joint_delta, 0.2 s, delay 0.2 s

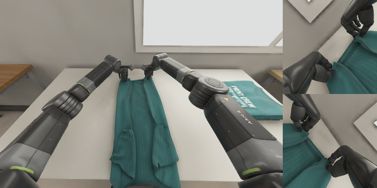R joints 87 6 -83 34 79 -49 1, 728 -49 827, 0 0 -100, 89 46 0, 0, tips 15 37 123, 21 49 125, 7 46 125, -13 47 121, -28 49 110. L joints 75 16 -59 54 47 -63 21, 708 120 825, -2 0 -100, -98 21 2, 0, tips 14 -37 124, 20 -51 126, 2 -48 125, -13 -47 122, -28 -49 109. Torso joints 225. Base. Head 0 42. Camera 131 0 1310, 67 0 -75, 0 -100 0

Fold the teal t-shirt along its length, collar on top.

R510518502528497486512500t505532485i497480490m498491495l500501500 L514490503491502489498500t505467483i499520490m503510495r500500500l500500500 B500500500
